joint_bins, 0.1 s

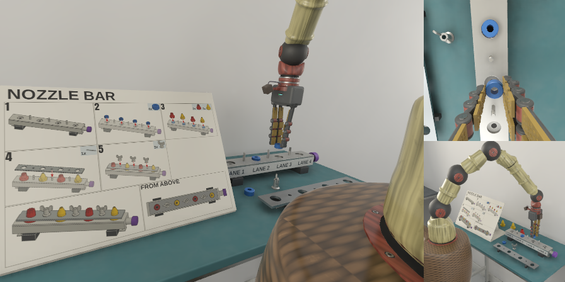R joints 24 30 16 94 1 39 60, 585 -246 118, 2 1 -100, 100 9 2, 26. Torso joints 278. Base. Camera 0 247 289, 89 -37 -25, -37 -93 6

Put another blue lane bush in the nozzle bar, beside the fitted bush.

128 128 129 128 128 127 128 32 128 128 128 128
